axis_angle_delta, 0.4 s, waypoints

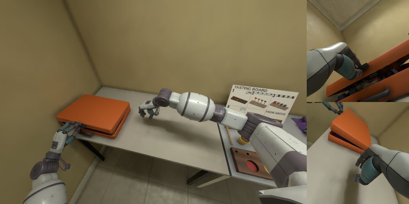R 611 2 909, 1 0 -100, 54 84 0, 34, tips 21 30 153, 30 85 155, 6 85 154. L 551 461 929, 91 -28 -29, -28 9 -96, 8, tips 23 -40 153, 30 -68 155, 6 -70 154. Base. Head -5 45. Camera 142 -7 1524, 70 -6 -71, -9 -100 0

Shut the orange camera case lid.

right position: 0.0 0.0 0.0; gripper: 3.4; thumb: 0.0 0.0 0.1; index: 0.0 0.0 0.0; middle: 0.0 -0.1 0.0
left position: -0.2 0.1 -1.7; rotation: -0.36 -0.93 0.00 2.2; gripper: 0.0; thumb: 0.2 -1.3 -0.3; index: 0.0 0.7 -0.3; middle: 0.0 0.2 -0.1
base: 0.0 0.0 0.0
